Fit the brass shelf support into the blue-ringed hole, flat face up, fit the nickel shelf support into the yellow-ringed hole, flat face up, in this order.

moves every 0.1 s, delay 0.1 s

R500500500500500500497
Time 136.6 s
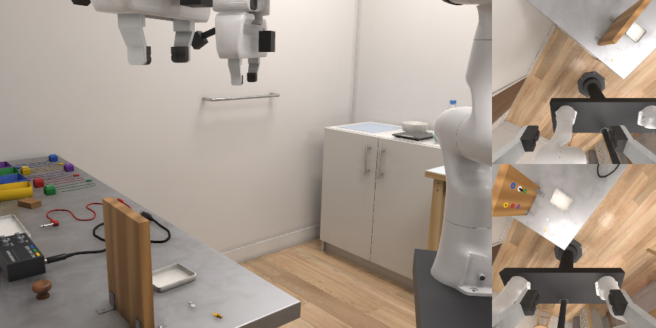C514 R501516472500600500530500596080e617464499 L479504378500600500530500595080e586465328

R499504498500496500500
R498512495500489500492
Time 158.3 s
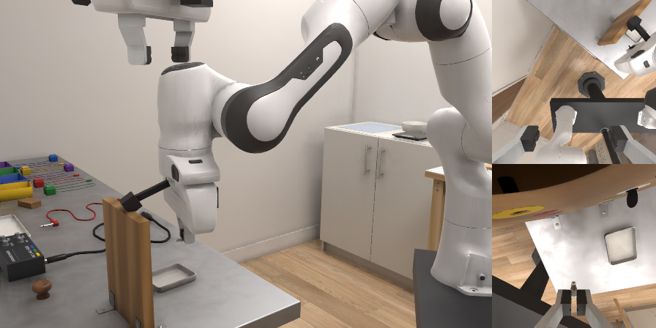C514 R474578440499600500458500591006e578484481 L479504378500600500530500595080e586465328

R480491485500489500500
R484498489500492500500
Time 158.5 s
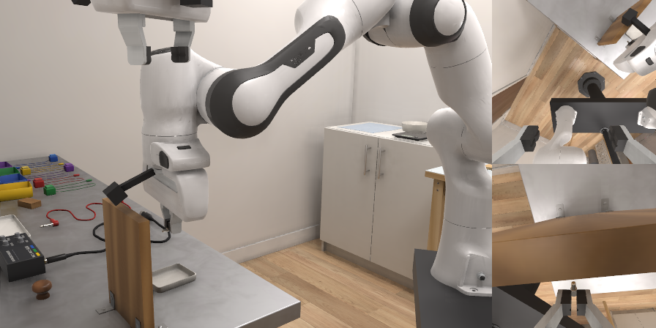C514 R469574436500600500448500585006e575487480 L479504378500600500530500595080e586465328

R489499492500495501500
R495500496
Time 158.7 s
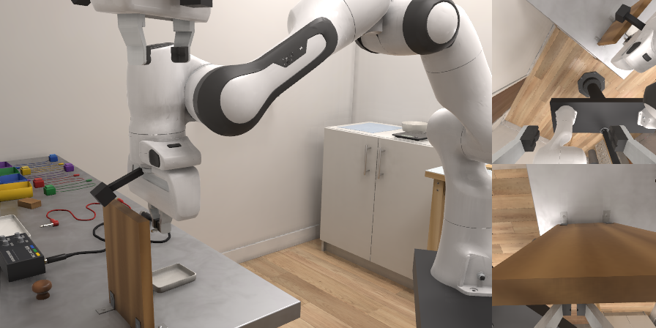C514 R466573434500600500443500582006e572490478 L478504378500600500530500595080e586465328

R499500498500499500500
hold
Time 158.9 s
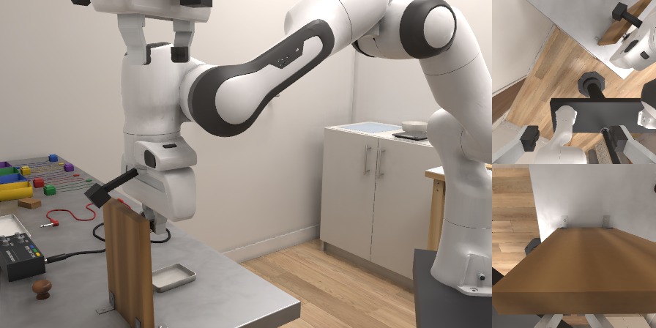C514 R464573433500600500441500581006e571491478 L478504378500600500530500595080e586465328

hold
R497500498501501502500
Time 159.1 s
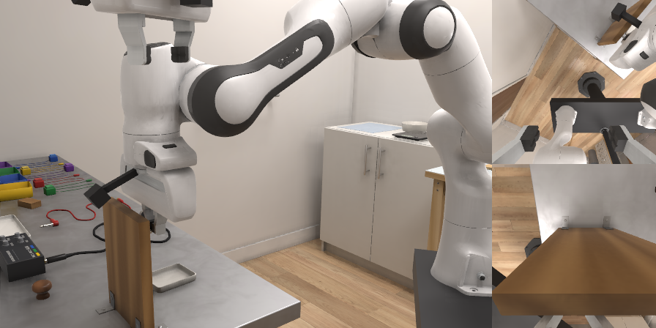C514 R464573432500600500440500580006e571492478 L479504378500600500530500595080e586465328

R494501496503502503500
R495501496
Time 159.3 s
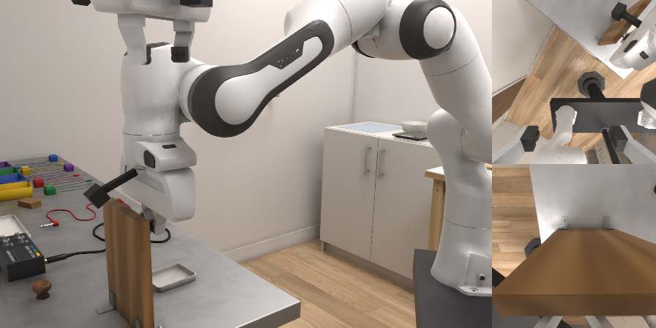C514 R464573432500600500440500580006e571492478 L479504378500600500530500595080e586465328

R497500498
R497500499
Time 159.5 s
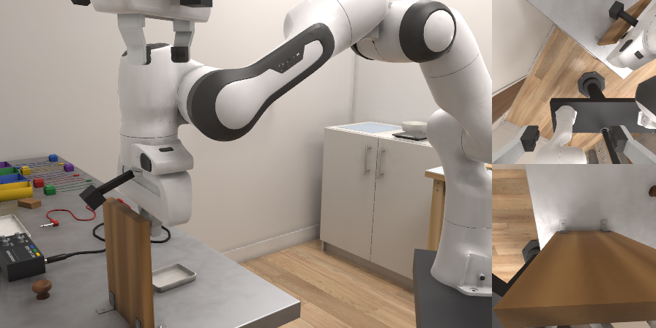C514 R462573431498600503442496581006e570493476 L478504378500600500530500595080e586465328

R498500498
R498501498
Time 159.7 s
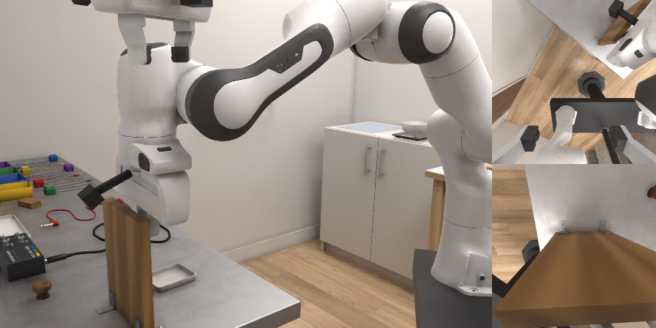C514 R462573431498600503442496581006e570493476 L479504378500600500530500595080e586465328

R498500498
R497500498499500502500
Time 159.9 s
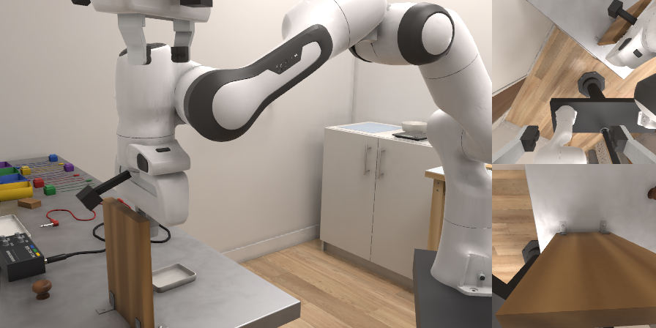C514 R461573430498600503442496581006e570494476 L479504378500600500530500595080e586465328

R496500497497500505500
R496500496
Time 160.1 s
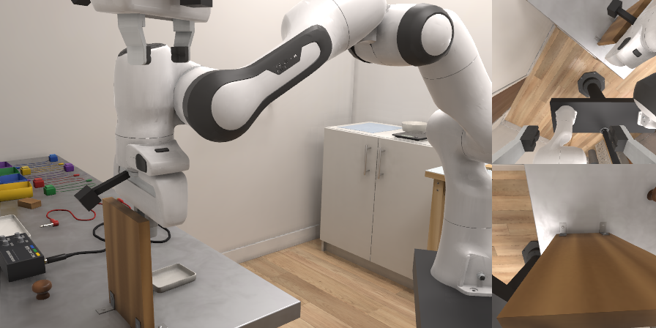C514 R461573430497600502442496581006e570494476 L479504378500600500530500595080e586465328

R495500496
hold
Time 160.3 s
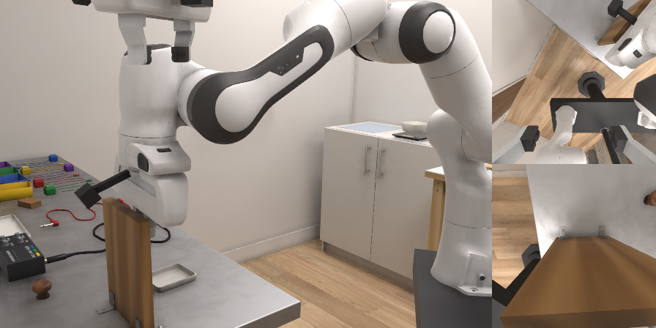C514 R460573429494600500442496581006e570493476 L479504378500600500530500595080e586465328

hold
R499500499
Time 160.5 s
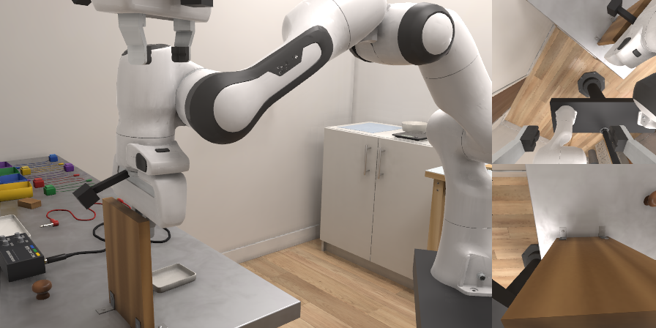C514 R460573429494600501442496581006e570494476 L479504378500600500530500595080e586465328

hold
hold
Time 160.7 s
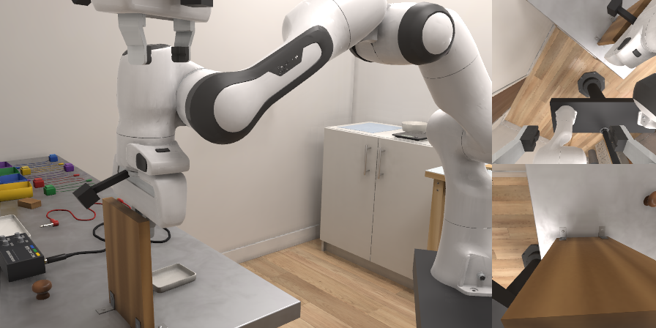C514 R460573429494600500442496581006e570494476 L479504378500600500530500595080e586465328

R499500499500500500490
R499500499500500500514
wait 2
